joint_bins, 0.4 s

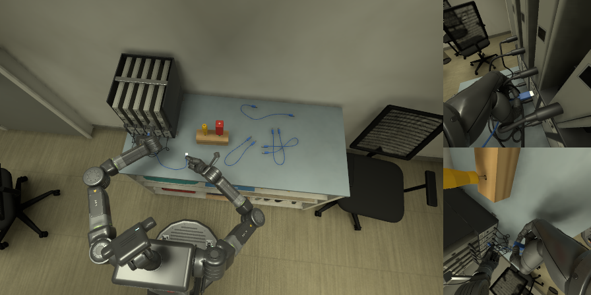R joints 53 34 -48 108 60 -54 153, 551 -2 105, 33 95 2, 33 -9 -94, 1, tips 19 35 105, 18 57 108, 6 45 63, -10 43 56, -22 42 51. L joints 93 29 -92 77 47 -98 151, 658 246 52, 45 -4 -89, 4 -100 7, 0, tips 17 -36 106, 19 -51 107, 7 -45 62, -10 -43 56, -22 -42 51. Torso joints 195. Base. Camera 153 -239 1354, 35 3 -93, 10 -99 1

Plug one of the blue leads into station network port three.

128 128 128 128 128 128 128 0 128 128 128 128 128 128 128 128 128 128 128 128 128 128 128 128 126 128 124 128 129 126 0 128 128 128 128 128 128 128 128 128 128 128 128 128 128 128 128 128 128 128
